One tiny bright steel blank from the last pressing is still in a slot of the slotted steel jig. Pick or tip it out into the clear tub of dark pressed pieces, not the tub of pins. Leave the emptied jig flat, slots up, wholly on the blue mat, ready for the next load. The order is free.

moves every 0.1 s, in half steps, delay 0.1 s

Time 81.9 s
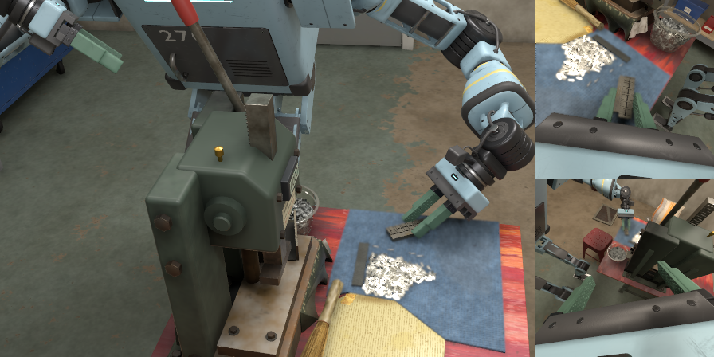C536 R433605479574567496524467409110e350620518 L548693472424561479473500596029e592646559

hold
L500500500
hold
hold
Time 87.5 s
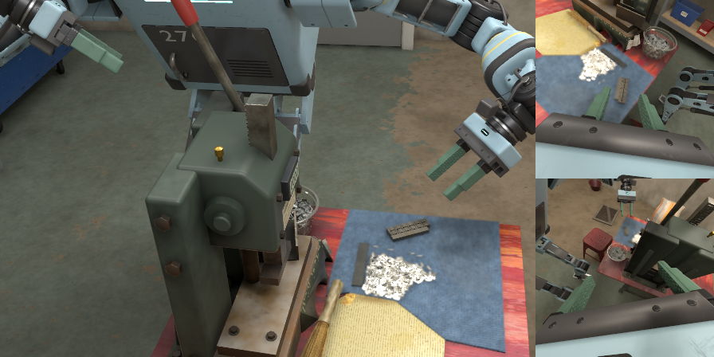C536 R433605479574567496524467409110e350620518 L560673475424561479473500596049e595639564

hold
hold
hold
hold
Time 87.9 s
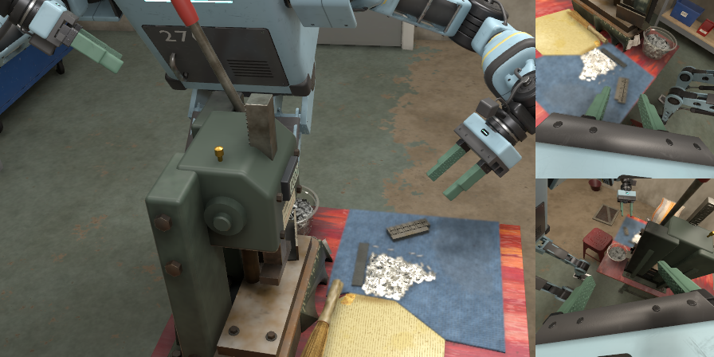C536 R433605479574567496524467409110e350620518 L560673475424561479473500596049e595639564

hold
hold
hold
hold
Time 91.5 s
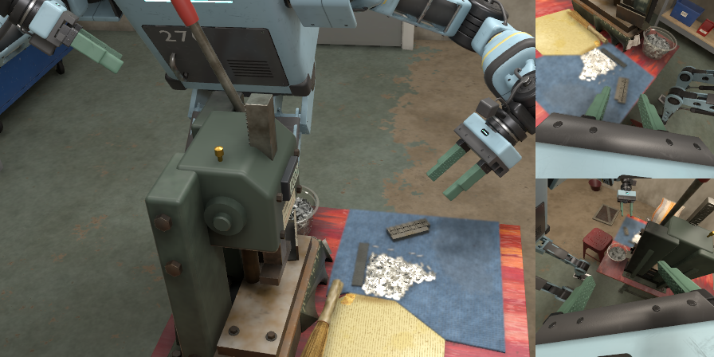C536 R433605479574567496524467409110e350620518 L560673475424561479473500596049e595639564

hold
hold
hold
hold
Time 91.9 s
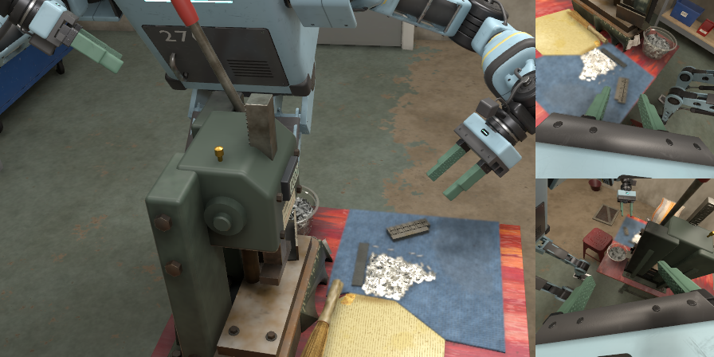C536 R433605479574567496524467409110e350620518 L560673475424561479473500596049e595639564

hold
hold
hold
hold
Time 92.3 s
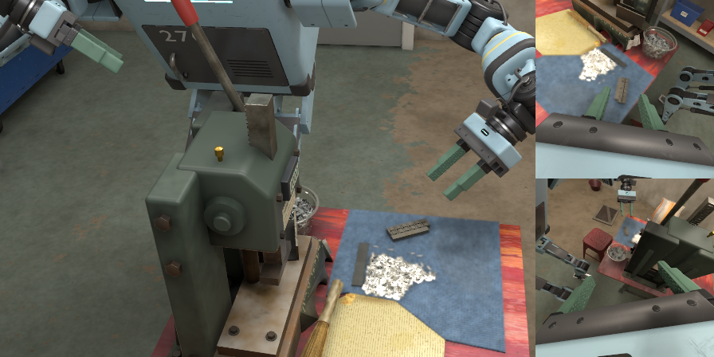C536 R433605479574567496524467409110e350620518 L560673475424561479473500596049e595639564

hold
hold
hold
hold
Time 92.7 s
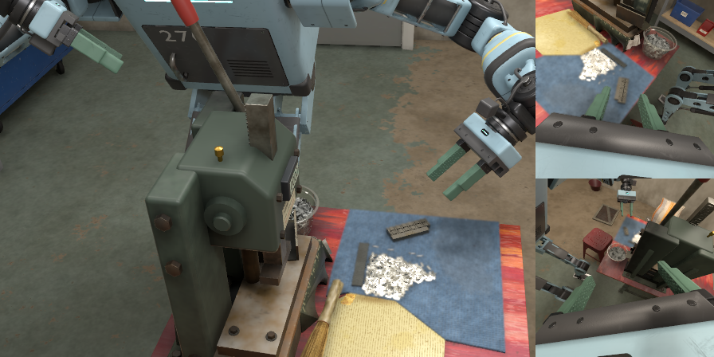C536 R433605479574567496524467409110e350620518 L560673475424561479473500596049e595639564

hold
hold
hold
hold
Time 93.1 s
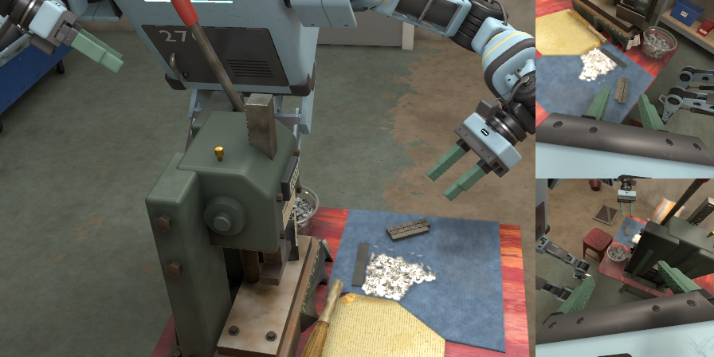C536 R433605479574567496524467409110e350620518 L560673475424561479473500596049e595639564

hold
hold
hold
hold
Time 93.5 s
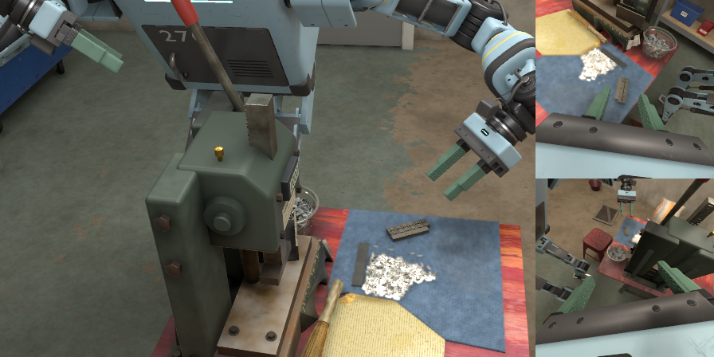C536 R433605479574567496524467409110e350620518 L560673475424561479473500596049e595639564

hold
hold
hold
hold
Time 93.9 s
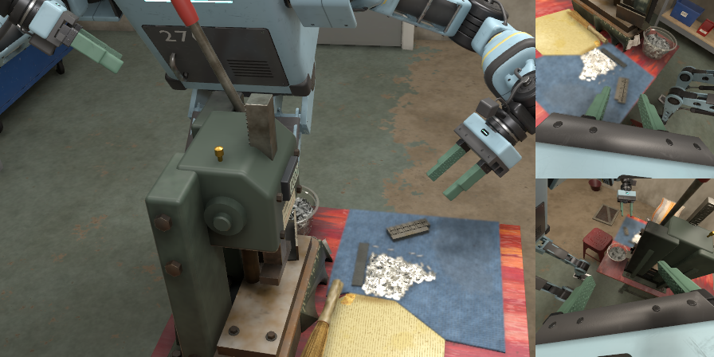C536 R433605479574567496524467409110e350620518 L560673475424561479473500596049e595639564

hold
hold
hold
hold
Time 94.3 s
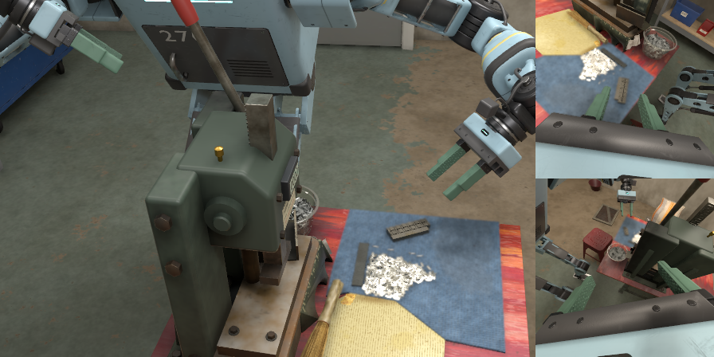C536 R433605479574567496524467409110e350620518 L560673475424561479473500596049e595639564

hold
hold
hold
hold
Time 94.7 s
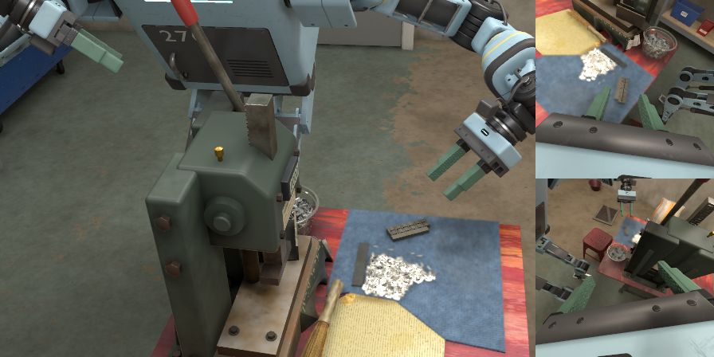C536 R433605479574567496524467409110e350620518 L560673475424561479473500596049e595639564

hold
hold
hold
hold
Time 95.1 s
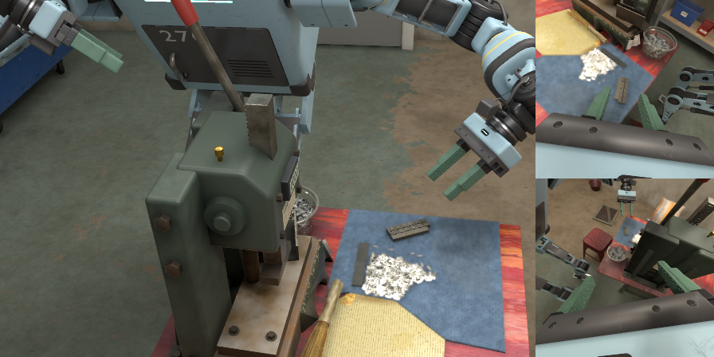C536 R433605479574567496524467409110e350620518 L560673475424561479473500596049e595639564

hold
hold
hold
hold
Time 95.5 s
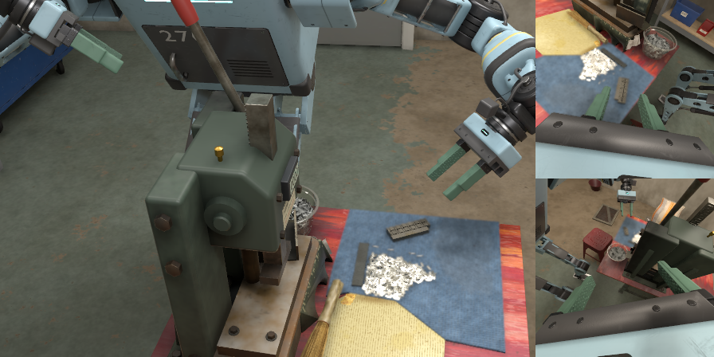C536 R433605479574567496524467409110e350620518 L560673475424561479473500596049e595639564

hold
hold
hold
hold
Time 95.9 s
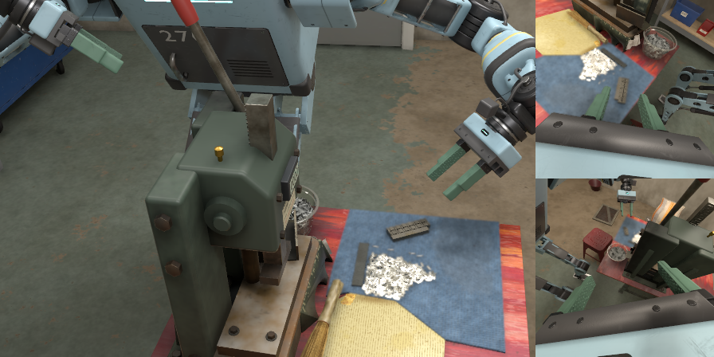C536 R433605479574567496524467409110e350620518 L560673475424561479473500596049e595639564

hold
hold
hold
hold
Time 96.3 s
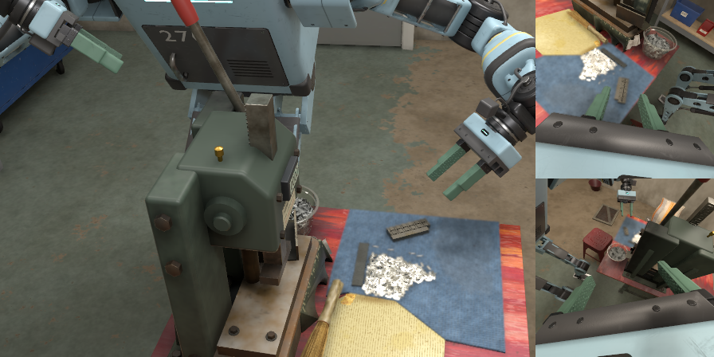C536 R433605479574567496524467409110e350620518 L560673475424561479473500596049e595639564

hold
hold
hold
hold
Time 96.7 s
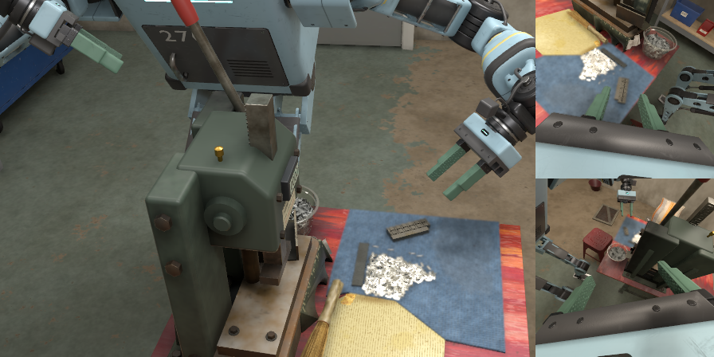C536 R433605479574567496524467409110e350620518 L560673475424561479473500596049e595639564

hold
hold
hold
hold
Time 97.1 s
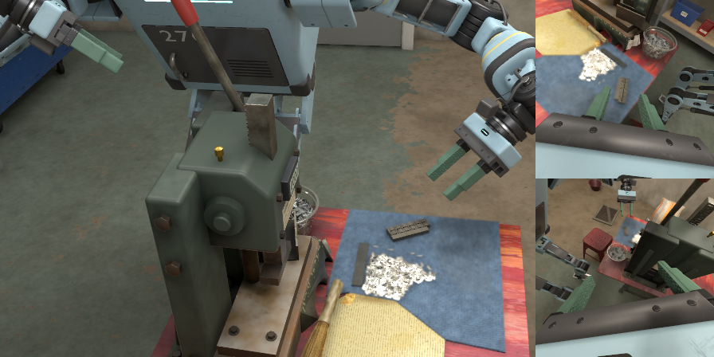C536 R433605479574567496524467409110e350620518 L560673475424561479473500596049e595639564

hold
hold
hold
hold
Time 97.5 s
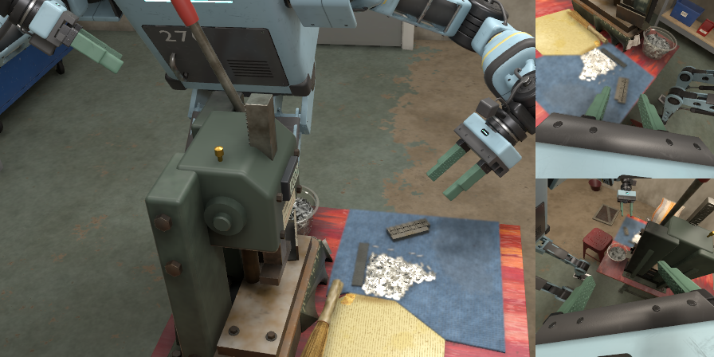C536 R433605479574567496524467409110e350620518 L560673475424561479473500596049e595639564

hold
hold
hold
hold
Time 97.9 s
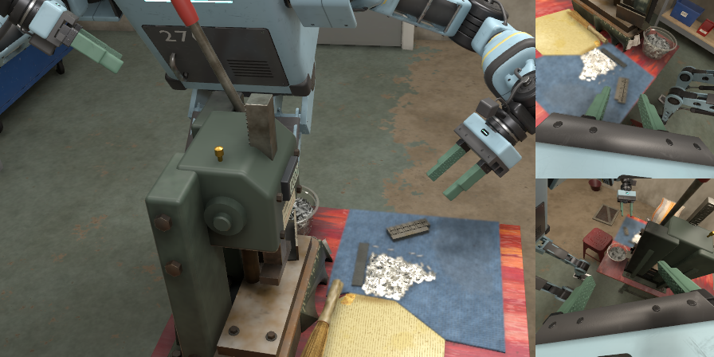C536 R433605479574567496524467409110e350620518 L560673475424561479473500596049e595639564

hold
hold
hold
hold
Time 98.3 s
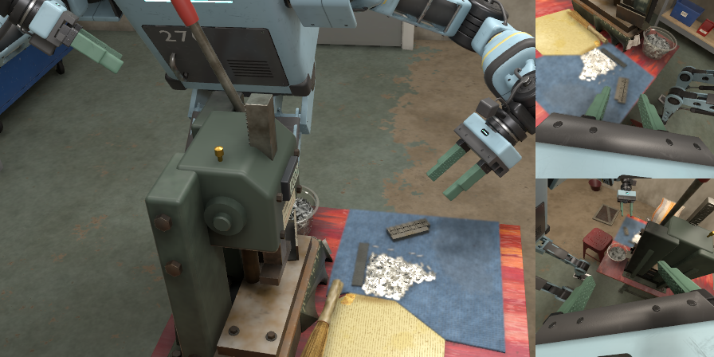C536 R433605479574567496524467409110e350620518 L560673475424561479473500596049e595639564

hold
hold
hold
hold
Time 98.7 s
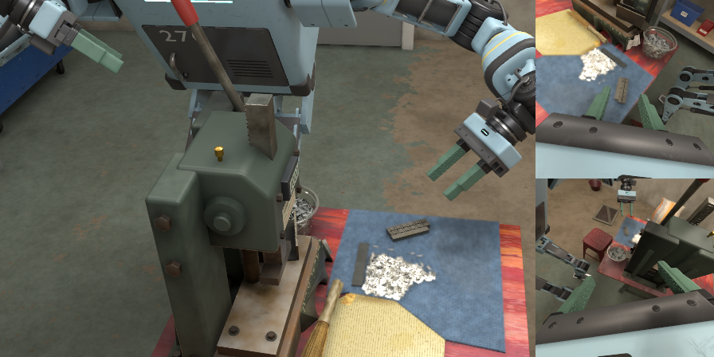C536 R433605479574567496524467409110e350620518 L560673475424561479473500596049e595639564

hold
hold
hold
hold
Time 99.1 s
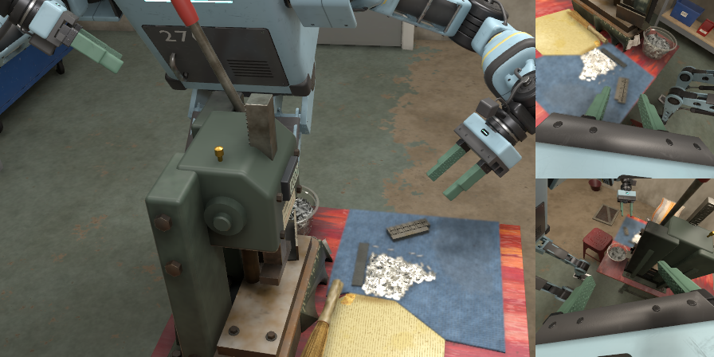C536 R433605479574567496524467409110e350620518 L560673475424561479473500596049e595639564

hold
hold
hold
hold
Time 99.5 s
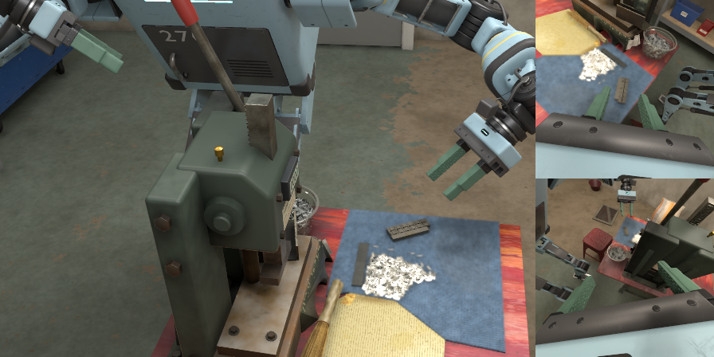C536 R433605479574567496524467409110e350620518 L560673475424561479473500596049e595639564

hold
hold
hold
hold
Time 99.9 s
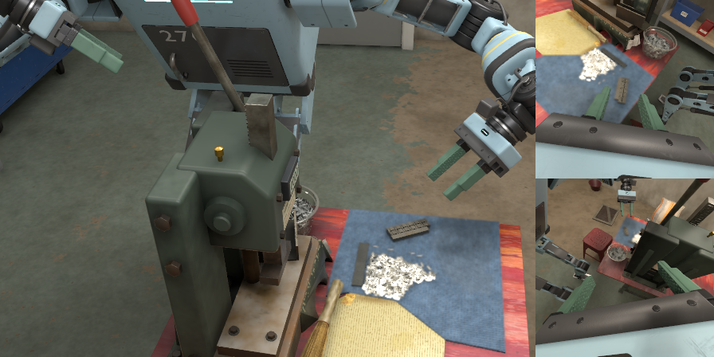C536 R433605479574567496524467409110e350620518 L560673475424561479473500596049e595639564

hold
hold
hold
hold
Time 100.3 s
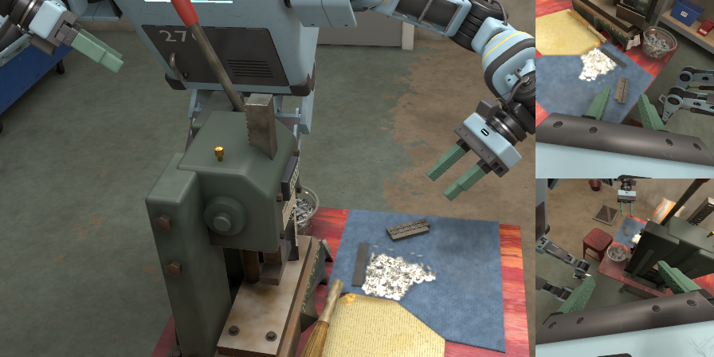C536 R433605479574567496524467409110e350620518 L560673475424561479473500596049e595639564

hold
hold
hold
hold
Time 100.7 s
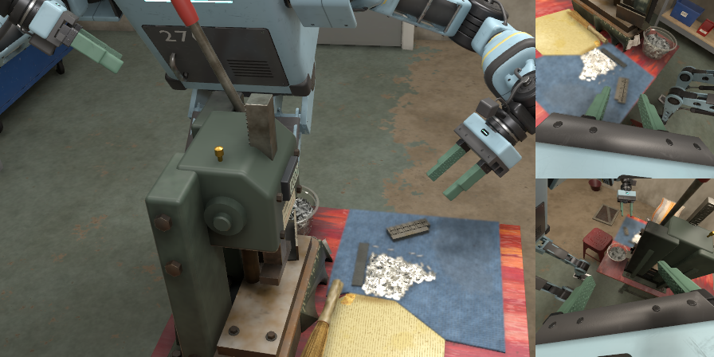C536 R433605479574567496524467409110e350620518 L560673475424561479473500596049e595639564

hold
hold
hold
hold
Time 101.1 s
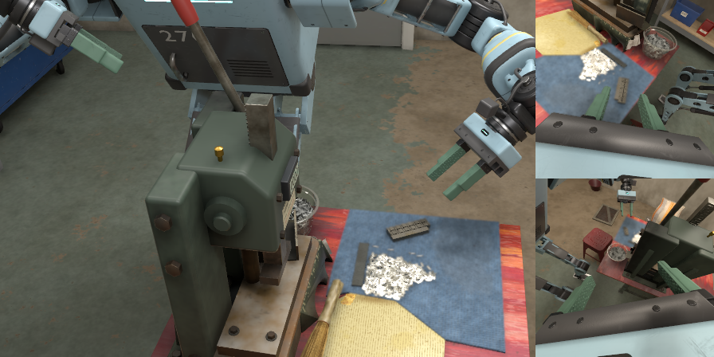C536 R433605479574567496524467409110e350620518 L560673475424561479473500596049e595639564

hold
hold
hold
hold
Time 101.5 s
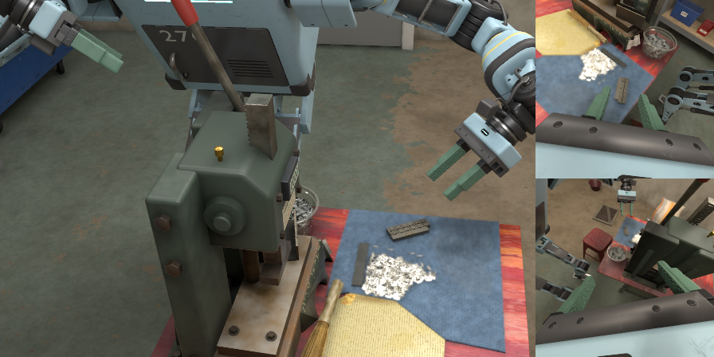C536 R433605479574567496524467409110e350620518 L560673475424561479473500596049e595639564

hold
hold
hold
hold
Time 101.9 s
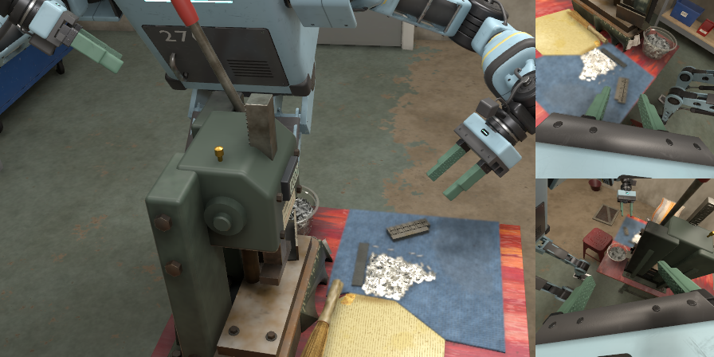C536 R433605479574567496524467409110e350620518 L560673475424561479473500596049e595639564

hold
hold
hold
hold
